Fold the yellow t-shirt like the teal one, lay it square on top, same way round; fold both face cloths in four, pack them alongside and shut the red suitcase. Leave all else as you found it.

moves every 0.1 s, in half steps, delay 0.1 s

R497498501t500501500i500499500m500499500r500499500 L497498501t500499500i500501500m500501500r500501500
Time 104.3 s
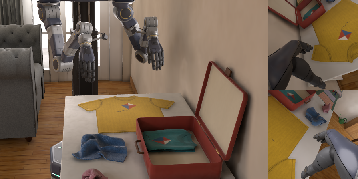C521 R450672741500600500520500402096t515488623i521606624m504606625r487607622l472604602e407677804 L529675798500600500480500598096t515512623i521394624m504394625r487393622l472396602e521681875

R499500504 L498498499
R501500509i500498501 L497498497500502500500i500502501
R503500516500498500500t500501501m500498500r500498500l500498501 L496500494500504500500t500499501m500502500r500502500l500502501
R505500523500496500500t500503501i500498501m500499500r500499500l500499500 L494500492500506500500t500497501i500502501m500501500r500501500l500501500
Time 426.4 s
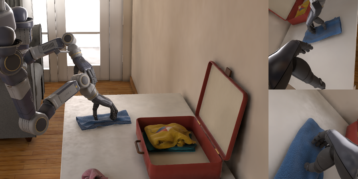C521 R468715712500600504594498534060t514509624i521584625m504584625r487585621l473587609e401688638 L438689759500600500428500569096t515513623i521394624m504393625r487393621l472396602e351668777

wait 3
Ri500499501r501497500l500497500
Rt501509499i500495500m500498500r501494500l500493500
Rt501517499i500491500m500496500l500494500
Rt502523497i500488499m500494499r500496500
Rt501520497i500488499m500492499r500495500l500496500
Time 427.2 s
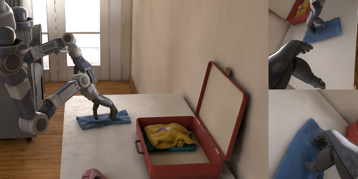C521 R468715712500600504594498534051t515515624i521580625m504583625r488580622l473581609e401688638 L438689759500600500428500569096t515513623i521394624m504393625r487393621l472396602e351668777

Rt501511498i500491499m500492500r500493500l500493500
Rt500502500r500493500l500493500
Rt500495501i500500501m500497500r500497500l500498500
Rt499489502i500505501m500501501r500502500l500503500
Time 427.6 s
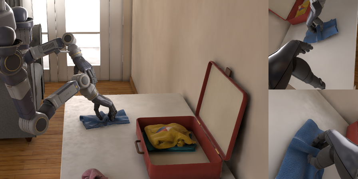C521 R468715712501600504594498534024t516532622i521569624m504574624r488572621l472574609e401688638 L438689759500600500428500569096t515513623i521394624m504393625r487393621l472396602e351668777

Rt499486502i500508501m500503501r500505500l500506500
Rt499487502r500505500
Rt499489501i500506500m500503501r500505500
Rt500492501i500504500m500503501
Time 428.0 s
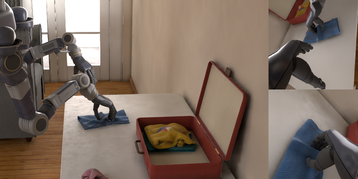C521 R468715712501600504594498534041t515519624i521575625m504576625r488576621l472579609e401688638 L438689759500600500428500569096t515513623i521394624m504393625r487393621l472396602e351668777

Rt500494501
Rt500500501i500501500m500501500r500496500l500496500
Rt501511499i500496500m500498500r500494500l500494500
Rt501521496i500491499m500495499r500494500
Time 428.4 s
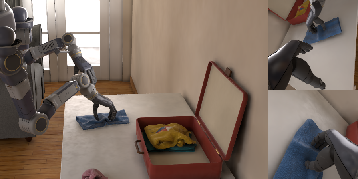C521 R468715712500600504594498534047t515515625i521578625m504577625r488576621l472577609e401688638 L438689759500600500428500569096t515513623i521394624m504393625r487393621l472396602e351668777

Rt502529493i500486498m500492499
Rt502525492i500486497m500491498r500496500l500497500
Rt501513496m500492499r500495500l500495500
Rt500503500i500495500r500494500l500494500
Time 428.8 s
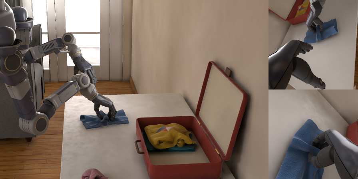C521 R468715712500600504594498534012t517541619i521566624m504570624r488570621l472572609e401688638 L438689759500600500428500569096t515513623i521394624m504393625r487393621l472396602e351668777

Rt499498502i500497500m500497500
Rt500502501i499495500m500496500r500496500l500496500
Rm500496500r500496500l500497500
Rt500507498i500493499m500495500l500497500
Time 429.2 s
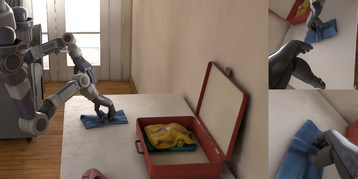C521 R468715712501600504594498534012t516539621i521565625m504567624r488565621l472566609e401688638 L438689759500600500428500569096t515513623i521394624m504393625r487393621l472396602e351668777

Rt501510497i500491498m500494499r500496500l500497500
Rt501514495i500489497m501493499
R497504497t501517493i499487496m501493498r500497500l500498500
Rt502521490i499484494m501491497r500497500l500498500
Rt502524488i499482493m500490496r500497500l500498500
Ri500481493
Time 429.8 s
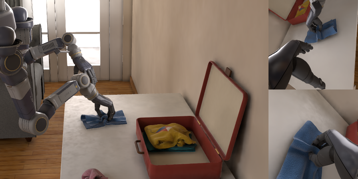C521 R468715712501600504594498534006t517542621i521563625m504563625r487560622l472561609e401688638 L438689759500600500428500569096t515513623i521394624m504393625r487393621l472396602e351668777

Rt503524487
Rt503524487i500480493m501490496r500497500l500499500
Rt503525487m501489496
Rl501499500
Rl501499500
Rm500489496r500497499l500498500
hold
Rt502526487i498479493
Ri498479492
Rt502526486m500488496
Rt502527485i498478491r500496499l500499500
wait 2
